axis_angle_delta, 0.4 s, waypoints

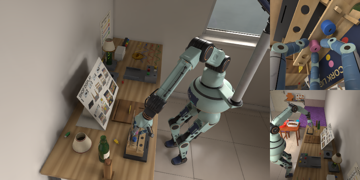R 577 293 135, 25 -12 -96, 89 -36 28, 28, tips 0 -22 147, 18 11 146, -20 11 147. Base. Camera 793 870 971, -22 -72 -66, -97 22 9

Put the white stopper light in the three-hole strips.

position: 0.0 0.1 0.4; gripper: 3.3; thumb: 0.0 -0.2 0.0; index: 0.3 0.1 0.0; middle: -0.2 0.1 0.0
base: 0.0 0.0 0.0
